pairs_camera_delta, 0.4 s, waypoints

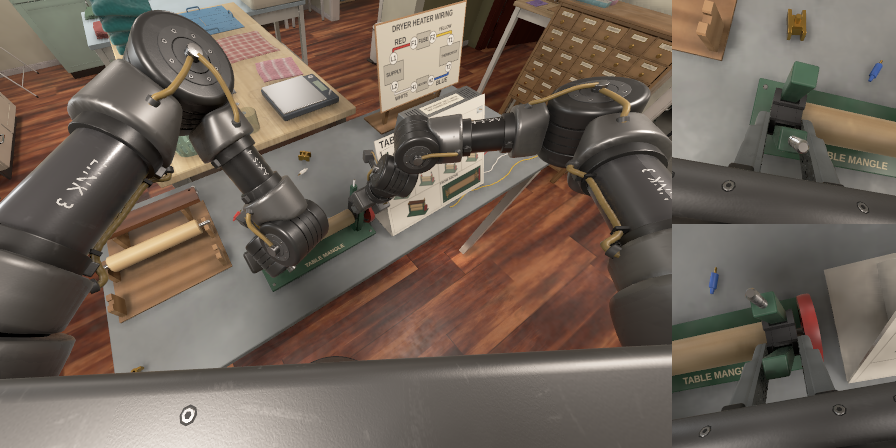R 69 -52 716, -23 21 95, 84 -45 30, 29. L -160 71 643, -27 13 95, 85 -44 30, 29. Base. Camera 692, 0 -56 -83

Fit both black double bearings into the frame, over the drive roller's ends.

R: position x=+0 y=+2 z=+1 rotation rx=+0.0 ry=+0.0 rz=+0.0 grip=-29 | L: position x=+0 y=+1 z=+2 rotation rx=+0.0 ry=-0.1 rz=+0.0 grip=-29 | base forward=+0 left=+0 turn_left=+0.0
